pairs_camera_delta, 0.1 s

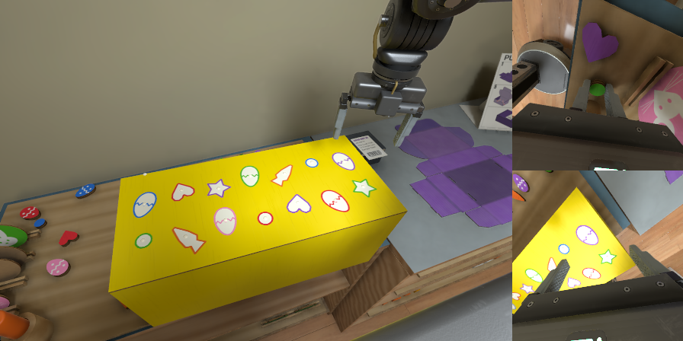R 227 -71 512, 0 69 73, 98 14 -13, 110. L -560 375 527, 16 63 76, -41 -66 63, 27. Base. Head -18 47. Camera 674, 0 -68 -73

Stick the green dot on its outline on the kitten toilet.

R: position x=+0 y=+0 z=+0 | L: position x=+1 y=-26 z=-27 grip=-4 | base forward=+0 left=+0 turn_left=+0.0
